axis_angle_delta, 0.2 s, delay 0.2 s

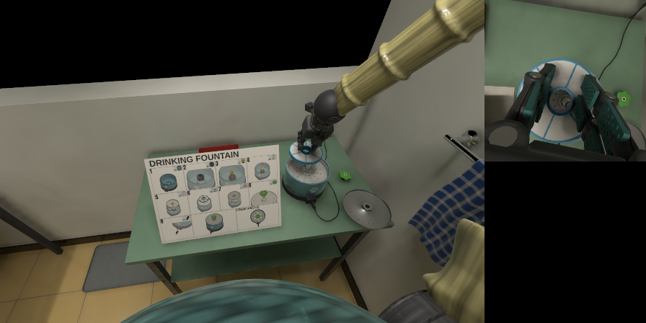R 651 -385 1016, 41 -11 -91, -28 -96 0, 37. Base. Head -13 46. Camera 128 -19 1538, 67 -16 -72, -23 -97 0

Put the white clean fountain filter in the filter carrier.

position: -1.6 -1.8 -1.8; rotation: 0.04 0.30 -0.95 1.5; gripper: 2.8
base: 0.0 0.0 0.0
